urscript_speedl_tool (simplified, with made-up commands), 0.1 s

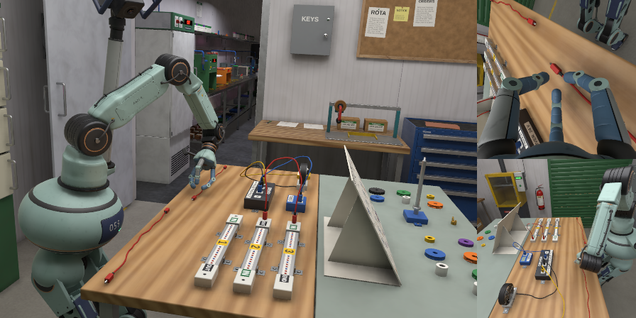R -128 515 1583, -17 68 -71, 16 73 66, 27, tips 0 -22 146, 19 11 146, -18 11 147. Base. Camera 561, 1 25 97, 100 -5 0

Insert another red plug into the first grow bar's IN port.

speedl(in_tool([-0.003, 0.002, 0.075, 0.05, 0.05, -0.06]), a=5)
rq_move(205)
set_thumb([0.000, 0.000, 0.000])
set_index([0.000, 0.000, 0.000])
set_middle([0.000, 0.000, 0.000])
set_base([0.000, 0.000, 0.00])
